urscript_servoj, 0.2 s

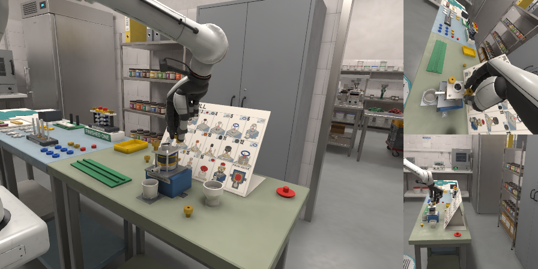R joints 34 16 94 11 93 -135, 548 -170 189, 0 1 -100, 47 88 1, 16, tips 22 47 176, 34 84 178, 9 85 177, -14 61 80, -32 59 72. Torso joints 514. Base. Camera 3 -631 371, 80 55 -25, 57 -82 5
servoj([0.5981, 0.2792, 1.6441, 0.1880, 1.6204, -2.3543])
rq_move(226)
set_thumb([0.022, 0.047, 0.176])
set_index([0.034, 0.084, 0.178])
set_middle([0.009, 0.085, 0.177])
set_ring([-0.014, 0.061, 0.080])
set_little([-0.032, 0.059, 0.072])
set_torso([0.514])
set_base([0.000, 0.000, 0.0000])

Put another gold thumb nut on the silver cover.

servoj([0.5982, 0.2784, 1.6484, 0.1901, 1.6168, -2.3552])
rq_move(253)
set_thumb([0.022, 0.058, 0.173])
set_index([0.033, 0.078, 0.176])
set_middle([0.009, 0.080, 0.175])
set_little([-0.031, 0.059, 0.072])
set_base([0.000, 0.000, -0.0001])
